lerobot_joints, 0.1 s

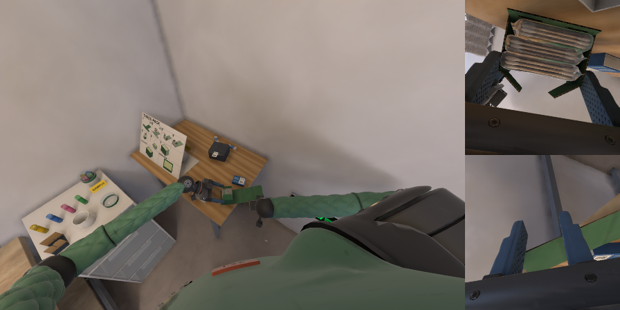R joints 2 59 -57 130 -1 -76 91, 431 -304 869, 47 -17 -86, 34 94 0, 36. L joints 36 29 -74 98 94 -49 -68, 543 -135 903, -29 -79 -54, 94 -34 0, 86. Torso joints 942. Base. Camera 133 -33 1699, 62 -25 -75, -38 -93 0
{"right_j1.pos": 1.8, "right_j2.pos": 59.3, "right_j3.pos": -56.8, "right_j4.pos": 129.8, "right_j5.pos": -0.8, "right_j6.pos": -76.3, "right_j7.pos": 91.0, "right_grip.pos": 33, "left_j1.pos": 36.1, "left_j2.pos": 28.7, "left_j3.pos": -74.2, "left_j4.pos": 98.1, "left_j5.pos": 94.3, "left_j6.pos": -48.7, "left_j7.pos": -67.7, "left_grip.pos": 78, "t1.pos": 942.0, "forward.pos": 0.0, "left.pos": 0.0, "turn_left.pos": 0.0}

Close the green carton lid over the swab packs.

{"right_j1.pos": 2.2, "right_j2.pos": 59.2, "right_j3.pos": -56.4, "right_j4.pos": 131.1, "right_j5.pos": -0.1, "right_j6.pos": -77.7, "right_j7.pos": 90.6, "right_grip.pos": 33, "left_j1.pos": 36.3, "left_j2.pos": 28.5, "left_j3.pos": -74.4, "left_j4.pos": 97.7, "left_j5.pos": 94.2, "left_j6.pos": -49.1, "left_j7.pos": -68.0, "left_grip.pos": 73, "t1.pos": 941.9, "forward.pos": 0.1, "left.pos": 0.1, "turn_left.pos": 0.0}
